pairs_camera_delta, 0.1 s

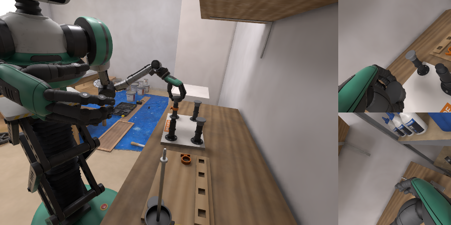R -144 -54 309, 72 -21 67, 59 68 -43, 96, tips 15 -12 123, 21 106 124, 4 106 125, -13 107 122, -28 104 102. L 44 -78 913, 12 93 35, -91 -3 41, 32, tips 15 -23 124, 22 -71 125, 4 -69 125, -12 -64 121, -27 -66 109. Base. Camera 503, 9 -90 -42

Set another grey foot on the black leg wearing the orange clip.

R: position x=+0 y=+0 z=+0 | L: position x=+3 y=-20 z=+37 rotation rx=-0.2 ry=-13.1 rz=-1.7 grip=-15 thumb thumb_x=+1 thumb_y=-15 thumb_z=-3 index index_x=-1 index_y=+11 index_z=-2 middle middle_x=+0 middle_y=+6 middle_z=-2 ring ring_x=+0 ring_y=+0 ring_z=+0 little little_x=+0 little_y=+0 little_z=+0 | base forward=+0 left=+0 turn_left=+0.0
